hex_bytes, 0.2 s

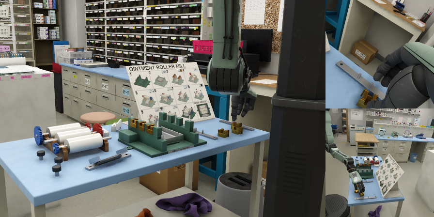R 332 351 1455, -6 97 25, 62 -16 77, 41, tips 20 26 149, 31 86 150, 8 86 150, -13 48 79. Base. Camera 420, 0 22 98, 100 -2 0

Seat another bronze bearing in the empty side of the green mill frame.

7EA7F58D4800800800A46800800800800800800800800800800800800800800800
